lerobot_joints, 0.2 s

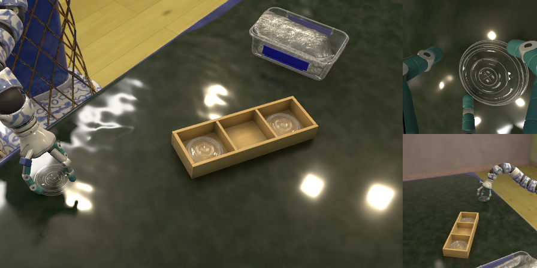R joints -10 18 30 18 60 -36 156, 899 -365 855, 47 18 -87, -80 -32 -50, 96, tips 0 -48 147, 54 28 146, -53 27 146. Torso joints 379. Camera 1733 -680 1951, -49 48 -73, 64 77 8
{"j1.pos": -9.7, "j2.pos": 18.4, "j3.pos": 29.8, "j4.pos": 18.2, "j5.pos": 59.9, "j6.pos": -35.9, "j7.pos": 155.8, "grip.pos": 68, "thumb_x.pos": 0.0, "thumb_y.pos": -47.7, "thumb_z.pos": 146.8, "index_x.pos": 54.0, "index_y.pos": 27.9, "index_z.pos": 146.2, "middle_x.pos": -53.1, "middle_y.pos": 27.5, "middle_z.pos": 146.1, "t1.pos": 378.9}

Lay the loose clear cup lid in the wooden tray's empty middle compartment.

{"j1.pos": -9.4, "j2.pos": 18.2, "j3.pos": 29.9, "j4.pos": 18.4, "j5.pos": 60.6, "j6.pos": -35.8, "j7.pos": 156.1, "grip.pos": 59, "thumb_x.pos": 0.0, "thumb_y.pos": -52.7, "thumb_z.pos": 146.8, "index_x.pos": 45.0, "index_y.pos": 25.9, "index_z.pos": 147.2, "middle_x.pos": -45.2, "middle_y.pos": 25.5, "middle_z.pos": 147.1, "t1.pos": 378.6}
